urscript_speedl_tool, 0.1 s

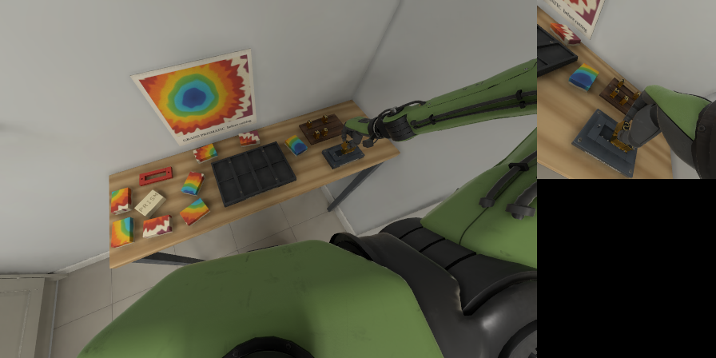R 295 533 428, 6 100 4, -39 -1 92, 7, tips 15 32 124, 15 62 125, 7 45 63, -10 43 56. Base. Head -11 63. Camera 626, 0 89 46, 100 0 0

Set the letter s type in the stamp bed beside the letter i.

speedl(in_tool([0.000, 0.000, 0.028, 0.00, 0.00, 0.00]), a=5)
rq_move(255)
set_thumb([0.000, 0.000, 0.000])
set_index([0.000, 0.000, 0.000])
set_middle([0.000, 0.000, 0.000])
set_ring([0.000, 0.000, 0.000])
set_base([0.000, 0.000, 0.00])
set_head([0.00, 0.00])
